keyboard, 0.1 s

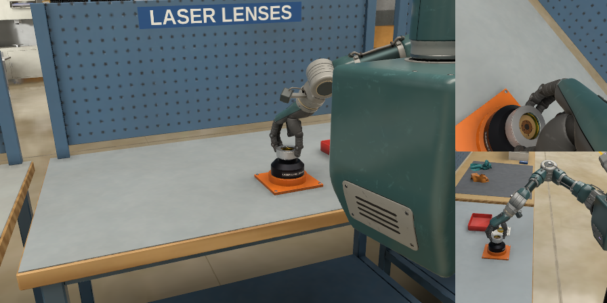R 146 338 1041, 2 100 0, -59 1 81, 51, tips 14 14 124, 24 80 125, 5 80 125, -10 42 56, -22 41 51. Base. Camera 432, -1 31 95, 100 4 0

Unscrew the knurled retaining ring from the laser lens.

> a1 f1 s1 q7 x15
